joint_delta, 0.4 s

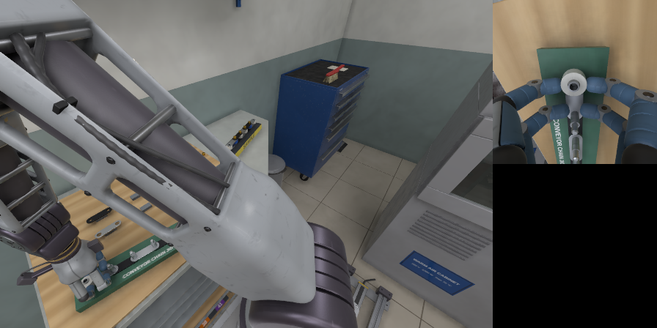R joints -29 37 120 1 23 39, 666 232 39, 0 1 -100, 98 -18 0, 25, tips 18 -21 131, 18 20 131, -18 14 129, -18 -15 129. Torso joints 464. Base. Camera 242 127 604, 51 -57 -65, -74 -67 0

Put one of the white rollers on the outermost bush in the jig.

R500500500500500500502t500499500i500501500m500501500r500500500
